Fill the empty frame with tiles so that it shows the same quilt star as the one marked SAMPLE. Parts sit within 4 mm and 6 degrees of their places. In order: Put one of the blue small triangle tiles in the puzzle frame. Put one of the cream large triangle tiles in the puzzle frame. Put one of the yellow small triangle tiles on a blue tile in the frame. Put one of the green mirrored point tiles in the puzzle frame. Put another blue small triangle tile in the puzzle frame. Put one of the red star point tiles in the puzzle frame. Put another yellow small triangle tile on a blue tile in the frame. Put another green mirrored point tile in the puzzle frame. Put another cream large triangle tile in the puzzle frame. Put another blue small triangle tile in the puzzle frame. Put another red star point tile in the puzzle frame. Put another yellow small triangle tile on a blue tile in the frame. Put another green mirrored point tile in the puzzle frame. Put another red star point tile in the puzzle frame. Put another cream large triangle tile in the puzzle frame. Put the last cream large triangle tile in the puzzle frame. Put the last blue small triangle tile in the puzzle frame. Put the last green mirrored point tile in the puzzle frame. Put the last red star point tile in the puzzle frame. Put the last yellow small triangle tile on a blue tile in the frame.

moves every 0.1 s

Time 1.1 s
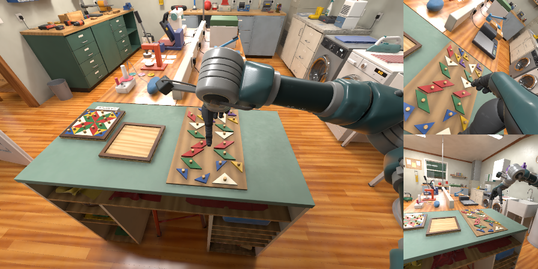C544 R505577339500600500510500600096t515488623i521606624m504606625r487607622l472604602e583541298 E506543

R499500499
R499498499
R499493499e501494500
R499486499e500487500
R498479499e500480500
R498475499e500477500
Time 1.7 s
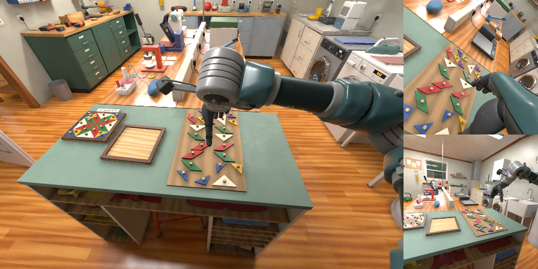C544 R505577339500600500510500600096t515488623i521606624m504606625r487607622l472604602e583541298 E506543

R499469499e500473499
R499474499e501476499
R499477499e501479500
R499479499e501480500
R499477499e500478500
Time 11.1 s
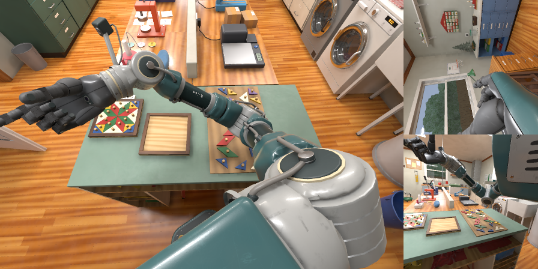C561 R432546285477446419411545495072t515488623i515605624m506543574r490540566l479539560e534608318 E468560

R521498510479506515500
R523501515479509514500
R525504519479511513500
R527508523479514512500e518529443
R528512525479515510500e519524442
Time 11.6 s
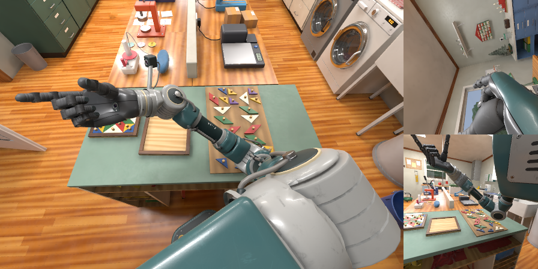C560 R444545295482417448402522499072t515488623i515605624m506543574r490540566l479539560e542626293 E468560

R530517528478517508500e520520440
R533521532477518506500e520515438
R538524539473519505500e521510437
R546529551465519504500e521504437
R558539565453518505500e520500437
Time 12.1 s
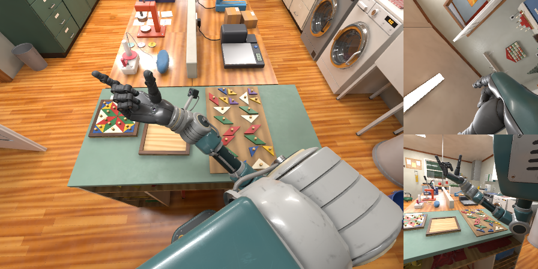C560 R462556317481402496404517521072t515488623i515605624m506543574r490540566l479539560e553633264 E468560

R569550575442516508500e519495441
R575560572437512514500e516492450
R574567559437510520500
R570571543440509524500
R565571527444509526500
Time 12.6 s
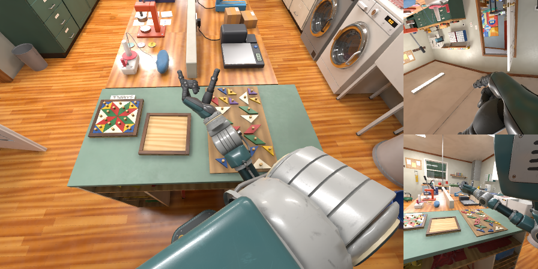C560 R498587353507445583404518520072t515488623i515605624m506543574r490540566l479539560e562629240 E468560

R559570512447509528500
R553567499451511529500
R546561487454512529500
R539555478457513527500e502492478
R533548471460512526500e503491481
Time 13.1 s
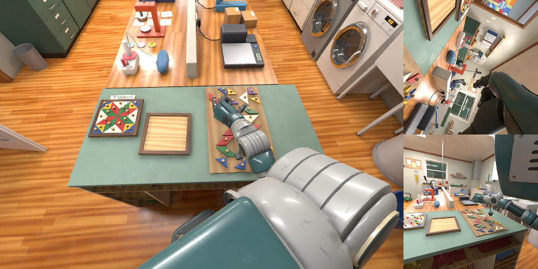C560 R525623353527533590405493531072t515488623i515605624m506543574r490540566l479539560e566623228 E468560

R528541467463513524500e503491482
R524534463466513522500e505490484
R520527462469512519500e505491485
R516521462471511517500e505491487
R512516463474511515500e504491489
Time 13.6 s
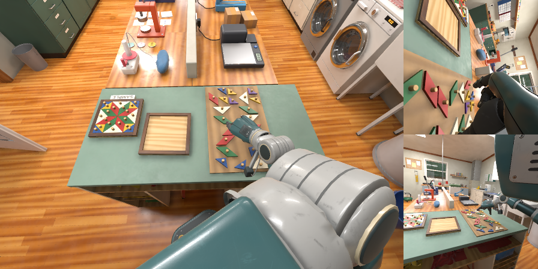C560 R537642334520584550419485556072t515488623i515605624m506543574r490540566l479539560e568618220 E468560

R509512465476511513500e504491489
R507509467479509512500e504492491
R506505471481508510500e504493492
R505503474483507508500e504494494
R504501478486506507500e504495495
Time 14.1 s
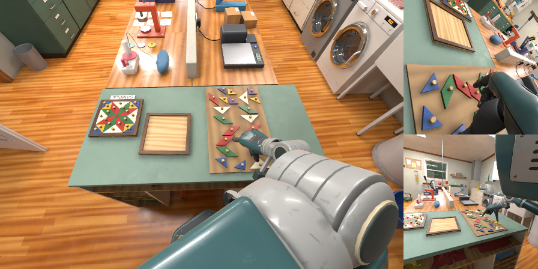C560 R541647316506599515431494572072t515488623i515605624m506543574r490540566l479539560e570614215 E468560

R502501481489505505500
R501500486491504504500
R500499490493503503500
R500500494
R499500497
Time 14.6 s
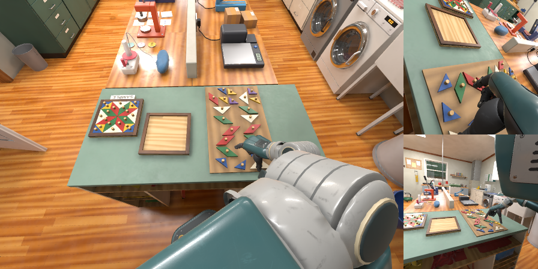C560 R542647309500600500436500576072t515488623i515605624m506543574r490540566l479539560e571612213 E468560

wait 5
R498500500
hold
hold
hold
Rt500501500i500495501
Rt500506502i500488502
Rt500511501i500484501e507496502
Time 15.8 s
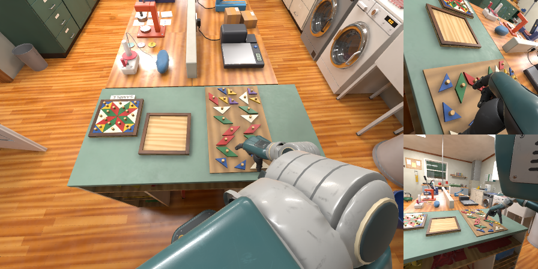C560 R541647309500600500435500576067t515489623i515600625m506543574r490540566l479539560e571612213 E468560

Rt500515501i500486501
R499501500i500488500
Rt500510500i500488500
Rt500512500i500489500
Rt500512500i500488500
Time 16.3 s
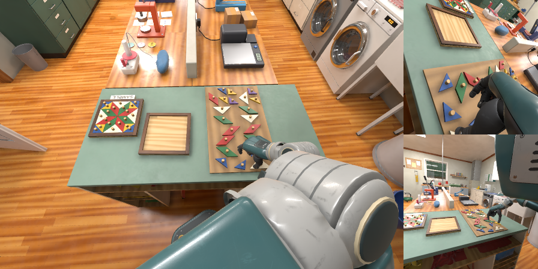C560 R541647309500600500435500576037t515508625i515578626m506543574r490540566l479539560e572611213 E468560

Rt500510500i500488500
Rt500509500i500494500
Rt500509500i500494500
Rt500510500
Rt500504499i500492498l500500499
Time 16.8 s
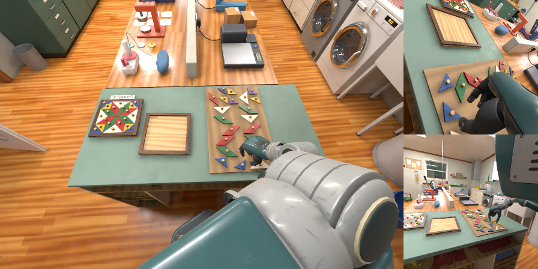C560 R541647309500600500435500576016t515524625i515566626m506543574r490540566l479539560e572611213 E468560

Rt500501500i500499500l501500500
Rt500502500i500499500
Rt500511498i501492498m500500498r500501498l500500499e506497502
R498502500t500503500i500501500m499500500r500501500l499500500e509495502
R499504500m500500501l500500501e508495501
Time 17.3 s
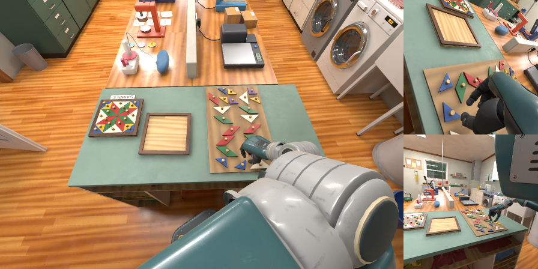C560 R541647309500600500435500576004t515532624i516559624m506543573r490540565l478539559e574610213 E468560

R499506500m500500501r500500501l500500501
R498507500
R498509500
R499509500
R499509500e506496501
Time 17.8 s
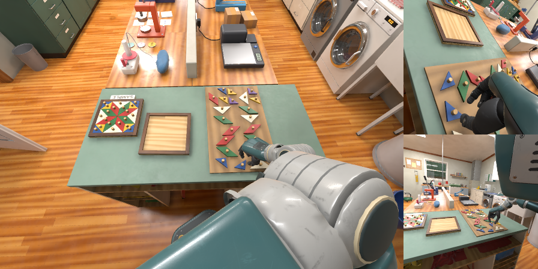C560 R541651309500600500435500576010t515529624i515565625m506544574r490541566l478539560e574610212 E468560

R499509500e510493502
R499509500e511493502
R499508500e506496502
R498507500e502499501
R498506500e500500501
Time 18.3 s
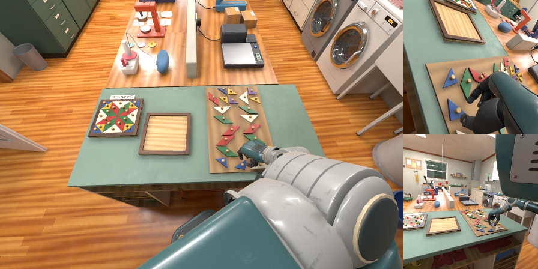C560 R541655309500600500435500576010t515529624i515565625m506544574r490541566l478539560e577608212 E468560

R499504500e499501501
R499503500
R499502500
hold
hold
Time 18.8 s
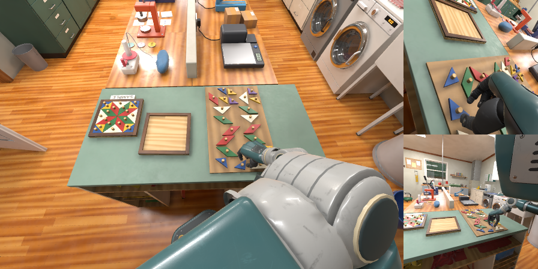C560 R541657309500600500435500576010t515529624i515565625m506544574r490541566l478539560e576608212 E468560

R497506500e507496504
R497513500e512494506
R497517500e511495505
R498516500t500504500i500498500e509496505
R499512500t500506500i500496500
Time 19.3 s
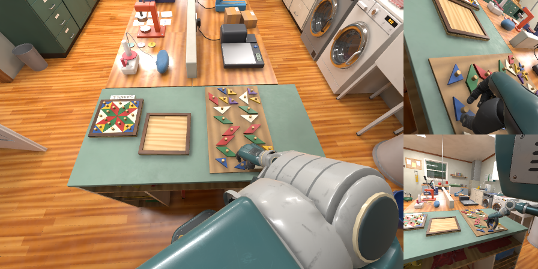C560 R540663309500600500435500576008t515530625i516564625m506543574r490541566l478539560e580606214 E468560

R499508500i500496500
Rt500505500i500495500
R498501500t500505500i500495500
Rt500505500i501495500
Rt500503499i500497499l501500499
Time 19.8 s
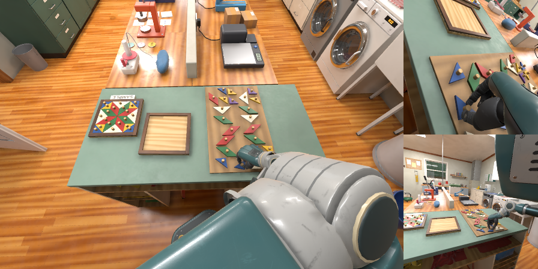C560 R540664309500600500435500576001t515535625i516559626m506543574r490541566l478539560e580606214 E468560

Rt501504498i501496498m500500497r500500498l501500498
R499497500r500500497l501500497
R499491500t500507498i501494498m500500497
R498485500i501494499m500500497r500500497l500500498
R496481501
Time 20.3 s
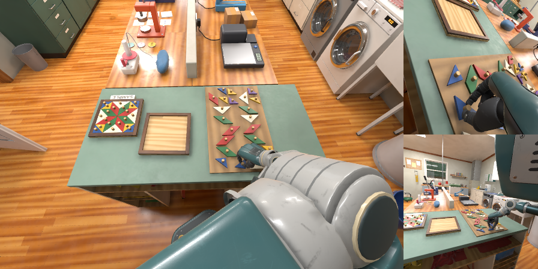C560 R540660309500600500436500576000t515536624i516559626m506544570r490540562l479539557e581605214 E468560

R491482503500499500500
R485486505499498500500t501506499m500500499r499501499l500501499
R476492508499498500500
R468496511500497500500
R460499513500497500500
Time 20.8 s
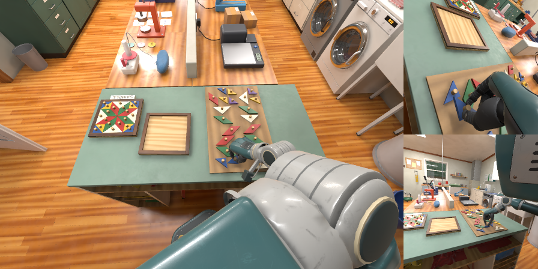C560 R530655312500600500433500574000t514536625i516559626m506544569r490541561l478540555e580610220 E468560

R454500515500496500500e480530530
R450501517500496500500e475531534
R449501517500495500500e473529535
R449500517500495500500
R448499516500495500500e478521541
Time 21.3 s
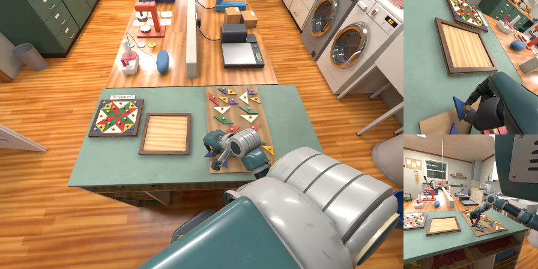C560 R506656320500600500427500569000t514536625i516559626m506544569r490541561l478540555e568625236 E468560

R449500516500496500500t502506498m500500499e483516544
R449500516500496500500
R452500515500496501500
R456499513500496501500
R464500510500496500500e486505530
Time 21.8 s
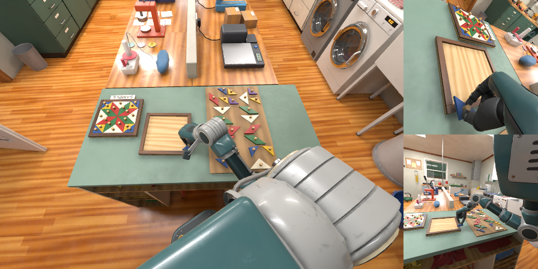C560 R482656327500600499422501563000t515536625i516559626m506544568r490541561l478540555e555632254 E468560

R472501508501497500500e494501528
R481504506e496500518
R488507503
R493508500
R497508498
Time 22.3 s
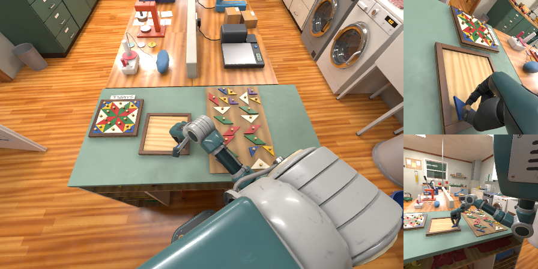C560 R475658330500600500421500562000t515536625i516559626m506544568r490541561l478540555e552633262 E468560

R499506498
R500503499
hold
hold
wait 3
R501499497500499500500
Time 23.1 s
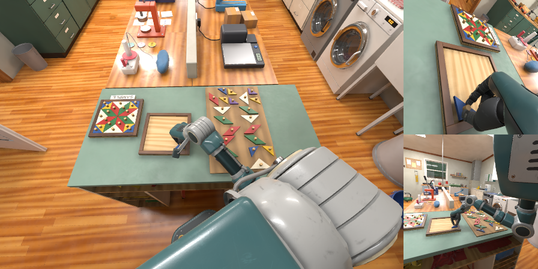C560 R475660330500600500421500562000t515536625i516559626m506544568r490541561l478540555e552633261 E468560

hold
hold
hold
R499501499501504501500
R499503498503507503500
